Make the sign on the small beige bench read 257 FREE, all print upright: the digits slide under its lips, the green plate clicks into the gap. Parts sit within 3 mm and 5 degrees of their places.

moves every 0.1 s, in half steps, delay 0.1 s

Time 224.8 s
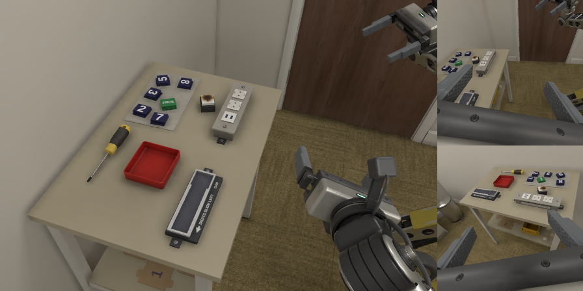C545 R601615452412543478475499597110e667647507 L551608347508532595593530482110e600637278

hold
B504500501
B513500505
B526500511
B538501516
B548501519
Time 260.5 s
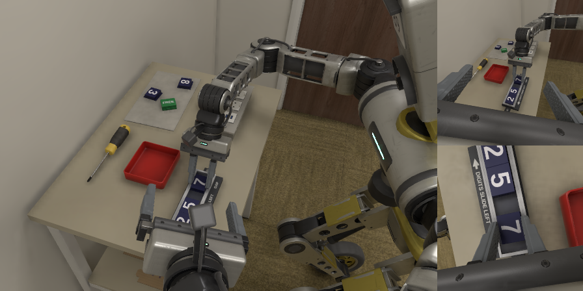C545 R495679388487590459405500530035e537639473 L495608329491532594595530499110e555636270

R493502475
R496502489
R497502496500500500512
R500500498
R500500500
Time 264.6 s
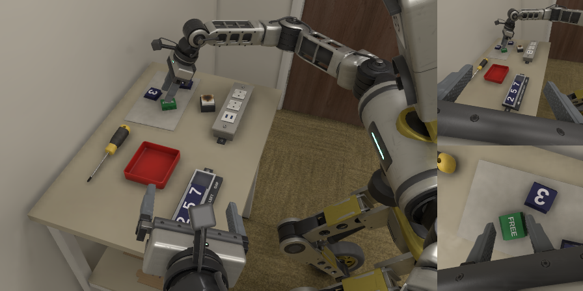C545 R466674470458590488474500597047e557635497 L495608329491532594595530499110e555636270

hold
hold
R502510500
R504522501
R503530504502502500500
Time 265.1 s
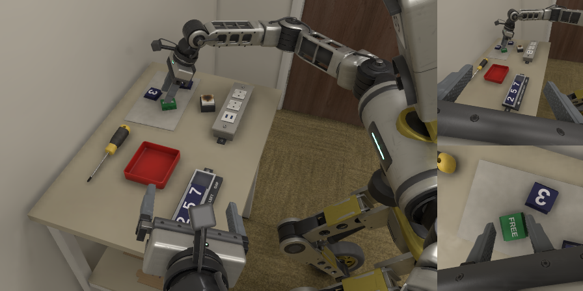C545 R465676470458590488474500597047e557635497 L495608329491532594595530499110e555636270

R502530502
R502524498
R500516500
R500508500
R500504500
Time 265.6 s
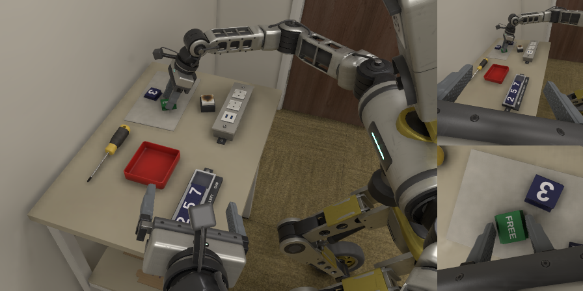C545 R466682470458590490475500597047e558637497 L495608329491532594595530499110e555636270

hold
R500500500500500500476
hold
hold
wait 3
R502484498
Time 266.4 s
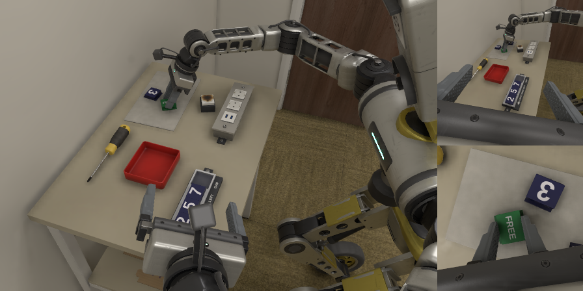C545 R466682470458590490475500597035e558637497 L495608329491532594595530499110e555636270

R503468493500498500500
R509446474500488500500
R518436449500478500500e496476499
R528446427500470500500e496476499
R534466415500466500500
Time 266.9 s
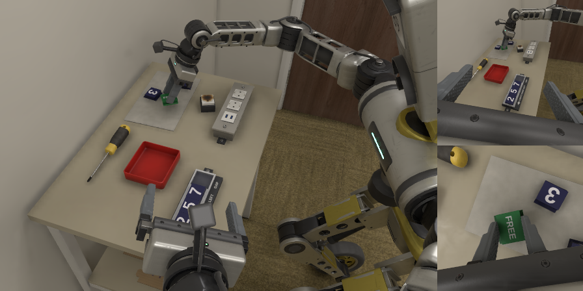C545 R468672464459590486467499594035e558634497 L495608329491532594595530499110e555636270

R535484411500464498500
R533492413500464498500
R532498418500464500500
R532500420498462500500
R532500420498462498500
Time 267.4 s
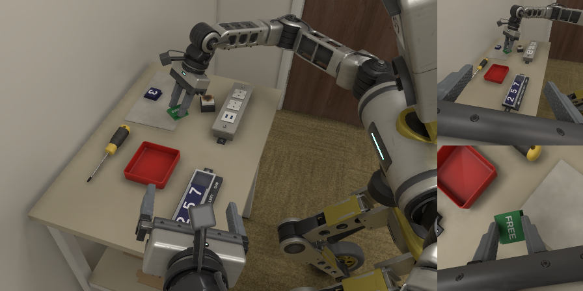C545 R477667441466590474438499578035e555632495 L495608329491532594595530499110e555637270

R532500418500464498500
R532500418500464500500
R535502415500464500500
R537502411500466500500
R538504406500466500500
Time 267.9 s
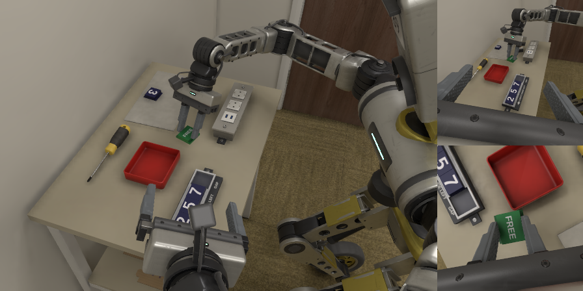C545 R486667418478590463414500552035e548633489 L495608329491532594595530499110e555637270

R539510404500470500500
R537518411500478500500
R526524437498488500500e480502472
R513528465e491506486
R505522487
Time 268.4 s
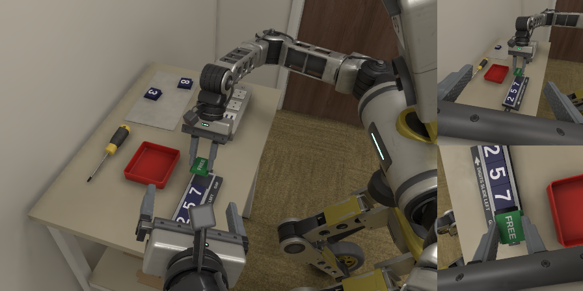C545 R496671395487590459405499530035e540635478 L495608329491532594595530499110e555637270

R502516498
R498510500
R498506500
hold
R500502502
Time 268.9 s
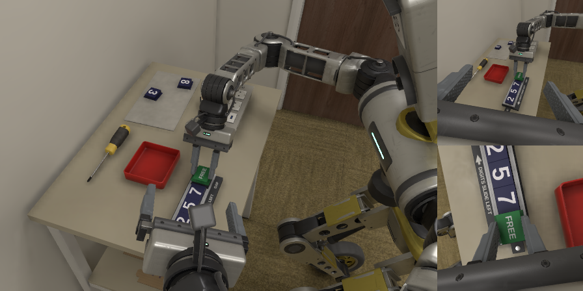C545 R497675393487590459405500530035e540637478 L495608329491532594595530499110e555637270

hold
hold
R500500498
R498502498
R498504498
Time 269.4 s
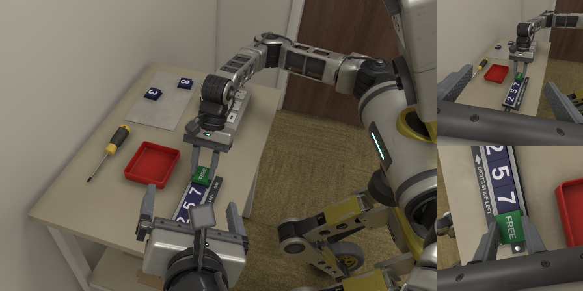C545 R496675393487590459405500530035e540637478 L495608329491532594595530499110e555637270

R500504500
R502506500
R500510500
R500512500
R500512500
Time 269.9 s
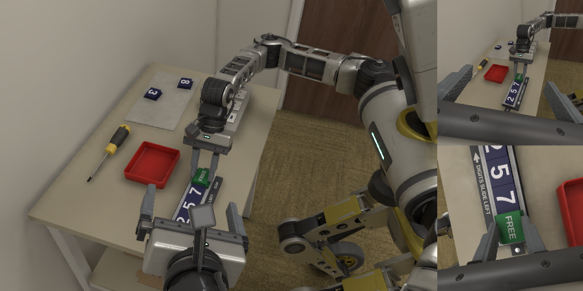C545 R496677393487590459405500530035e540637478 L495608329491532594595530499110e555637270

R500510500
R500508500
hold
R500502500
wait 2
R500506500
R500510500
R500516500
R500522500
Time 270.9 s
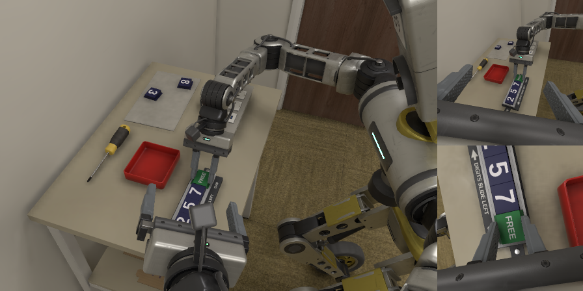C545 R496679393486590458405499530035e540639478 L495608329491532594595531499110e555636270

R500528500
R500534502
R500536502
hold
hold
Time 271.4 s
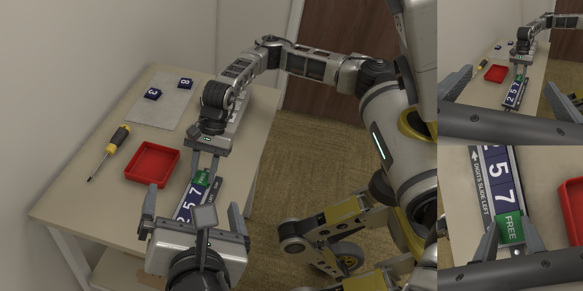C545 R496679393485589457405499530035e540639479 L496608329491532594595531499110e555637270

R500538500
R500544500
R500546500
R500548500
hold
R500550500
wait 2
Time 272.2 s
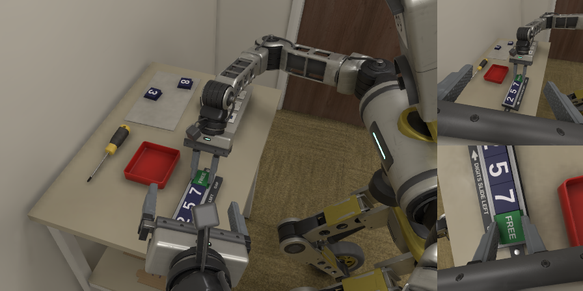C545 R496679393486589457405499530035e540639479 L496608329491532594595531499110e555637270

R500542500
R500532500
R500524500
R500516500
R500514500
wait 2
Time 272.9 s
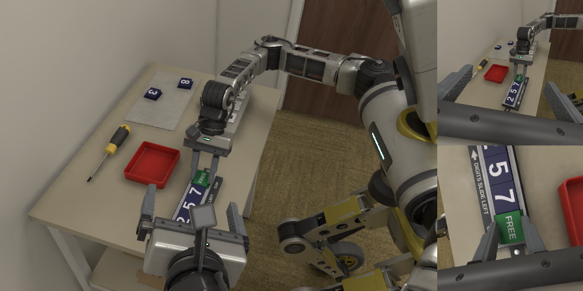C545 R496679393486589457405499530035e540639478 L495608329491532594595531499110e555637270

R500506500
R500502500
R500500500
hold
R500500500504502497500
hold
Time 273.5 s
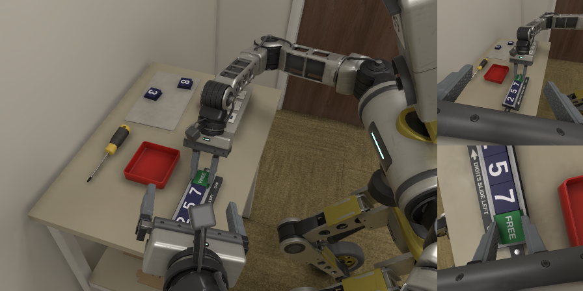C545 R496679393486590458405499530035e540639478 L495608329491532594595530499110e555636270

hold
R500500500500500500513
hold
hold
hold
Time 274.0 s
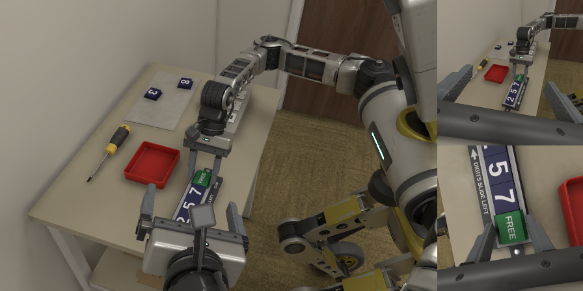C545 R496679393487590459405499530048e540639478 L495608329491532594595530499110e555636270

R500498500
R500488500
R500474500500502500505
R502452500500508500500
R504434501498514500511
R509424504496520501500
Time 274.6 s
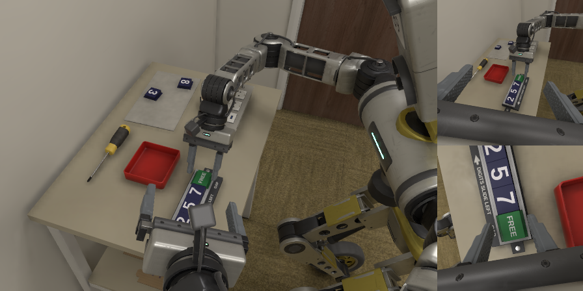C545 R496673393486590459406500533053e539636478 L495608329491532594595530499110e555636270

R514422507494524501507
R518424508495524503500
R518434508496520503500
R514454507498514500500
R509472504500508500500
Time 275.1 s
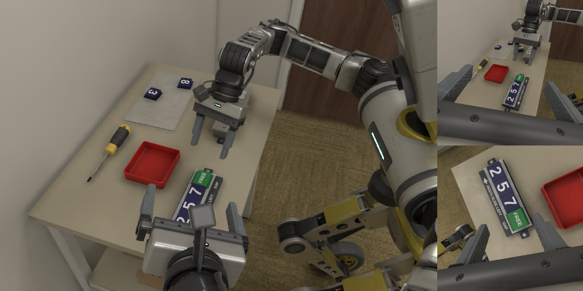C545 R500653395475588459414500551068e541627480 L495608329491532594595530499110e555636270

R504488501
R502496498500500500503
hold
hold
hold
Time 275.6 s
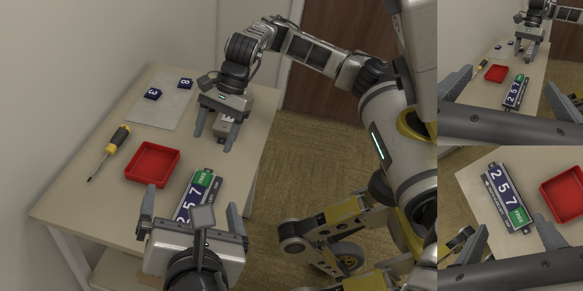C545 R502649395474588460416500554071e541625480 L495608329491532594595530499110e555636270

hold
hold
hold
hold
hold
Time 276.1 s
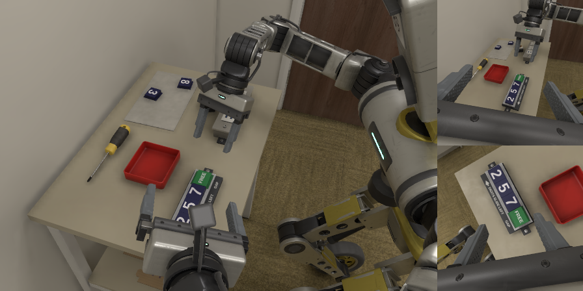C545 R502649395474588460416500554071e541625480 L495608329491532594595530499110e555636270

hold
hold
hold
hold
hold
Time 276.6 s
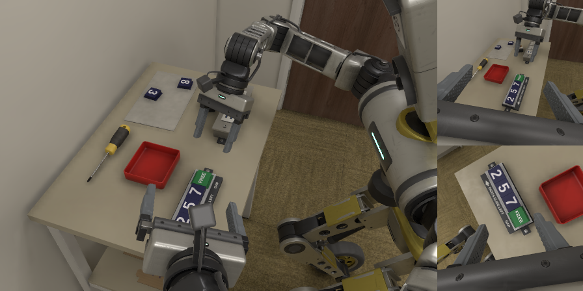C545 R502649395474588460416500554071e541625480 L495608329491532594595530499110e555636270

done
